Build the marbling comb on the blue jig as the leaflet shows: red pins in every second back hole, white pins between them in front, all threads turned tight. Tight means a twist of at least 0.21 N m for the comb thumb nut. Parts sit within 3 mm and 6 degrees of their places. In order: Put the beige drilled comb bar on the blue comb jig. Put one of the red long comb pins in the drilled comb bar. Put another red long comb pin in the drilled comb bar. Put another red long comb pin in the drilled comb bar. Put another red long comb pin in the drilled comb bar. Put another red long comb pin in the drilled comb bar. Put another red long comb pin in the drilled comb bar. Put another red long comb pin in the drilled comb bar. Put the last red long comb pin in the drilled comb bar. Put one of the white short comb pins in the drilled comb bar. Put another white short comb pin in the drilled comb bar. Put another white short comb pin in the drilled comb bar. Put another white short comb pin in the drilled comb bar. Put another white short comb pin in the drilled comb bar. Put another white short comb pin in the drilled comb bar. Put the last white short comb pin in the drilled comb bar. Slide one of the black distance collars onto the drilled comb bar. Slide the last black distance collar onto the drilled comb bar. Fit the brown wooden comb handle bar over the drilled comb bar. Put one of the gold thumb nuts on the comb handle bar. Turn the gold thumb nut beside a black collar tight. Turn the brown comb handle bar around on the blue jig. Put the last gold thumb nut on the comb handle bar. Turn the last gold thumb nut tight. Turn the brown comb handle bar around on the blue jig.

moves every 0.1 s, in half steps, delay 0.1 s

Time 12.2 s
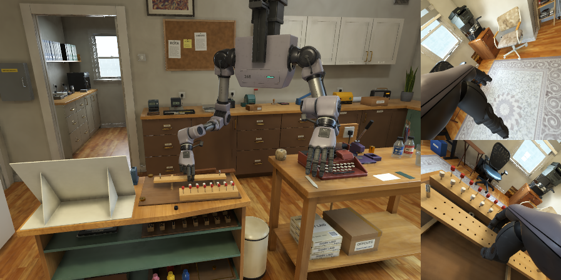C518 R473643545500600500512500401038t515520624i523573625m505573625r488541557l473539553e516585632 L590590453500600500549500587096t515512623i526395624m505394625r484394622l460398603e637579537

R410456531
R402462533500502498500
R398462535500504498500
R400464535
R402464533500502500500
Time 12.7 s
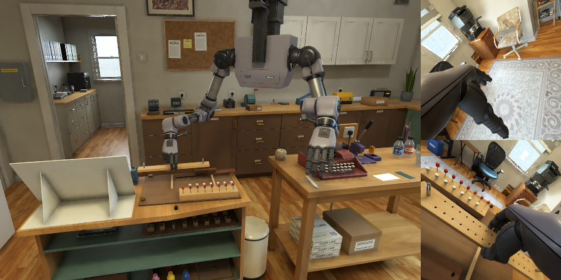C518 R450631554500600500510500400038t515520624i523573625m505573626r488542557l472540551e490577644 L590590453500600500549500587096t515512623i526395624m505394625r484394622l460398603e637578537

R400464533
R404464532500504500500
R402468535
R408478532500502502500
R435508523500502502500
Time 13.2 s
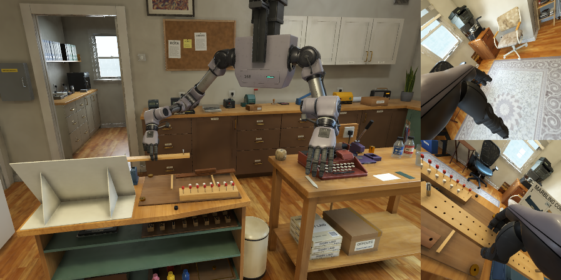C518 R424622563501600500507500400038t515520624i523573625m505573626r488542557l472540551e467561651 L590590453500600500549500587096t515512623i526395624m505394625r484394622l460398603e637578537

R466532512
R490530504
hold
hold
hold
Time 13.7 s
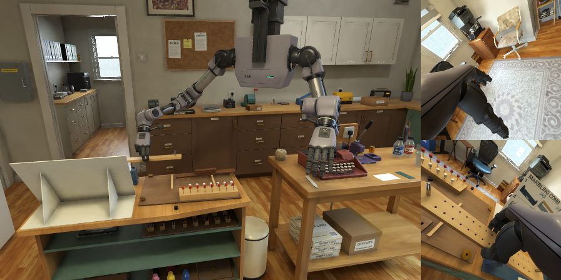C518 R414626566500600500506500400038t515520624i523573625m505573626r488542557l472540551e464560647 L590590453500600500549500587096t515512623i526395624m505394625r484394622l460398603e637579537

B500499500
B501493503
Rt504529492i499485497m500485495r500501499l500501500 B504481508
B506467515
B508455520
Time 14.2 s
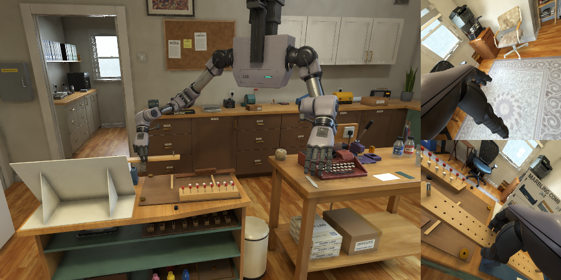C518 R411626565500600500508500400038t515520624i523573625m505573626r488543556l472540551e461560648 L588590454500600500548500588096t515512623i526395624m505394625r484394622l460398603e634578539

B510446523
B511441525
R498498500 B511439526
B511439527
B510444525
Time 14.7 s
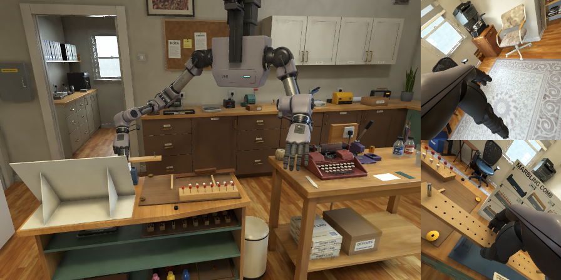C518 R385626560500600500517500401038t516520624i523573625m505573626r488543556l472540551e430560647 L571590466500600500540500592096t515512623i526395624m505394625r484394622l460398603e612578553

B509453521
B506465516
B504478510
hold
hold
